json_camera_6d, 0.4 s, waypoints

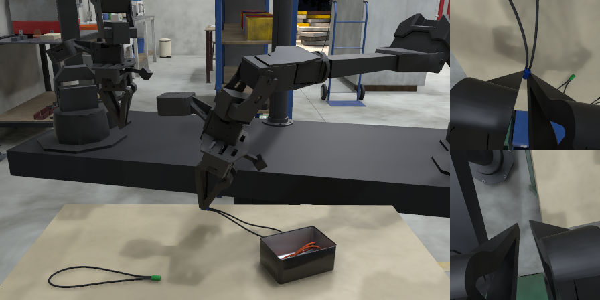R -190 -54 772, -2 95 31, 1 31 -95, 13. L -32 75 634, -37 86 35, -20 29 -93, 6. Camera 355, 0 -94 -33
{"right": {"position": [-0.190, -0.054, 0.772], "rotation": [1.000, 0.014, 0.020, 0.014, 0.314, -0.949], "gripper": 0.013}, "left": {"position": [-0.032, 0.075, 0.634], "rotation": [0.908, 0.414, -0.065, -0.201, 0.294, -0.934], "gripper": 0.006}}

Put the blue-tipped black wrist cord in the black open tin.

{"right": {"position": [-0.189, -0.054, 0.772], "rotation": [1.000, 0.013, 0.020, 0.015, 0.313, -0.950], "gripper": 0.013}, "left": {"position": [-0.008, -0.010, 0.572], "rotation": [0.917, 0.358, 0.173, 0.088, 0.242, -0.966], "gripper": 0.000}}
